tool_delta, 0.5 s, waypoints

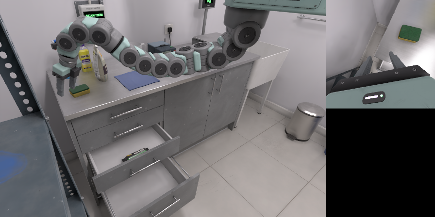R -429 421 730, -36 92 13, 33 0 94, 60. Base. Camera 1457, 1 58 81, 100 -2 0

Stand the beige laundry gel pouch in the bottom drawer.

R595603428483510537500 B500500500
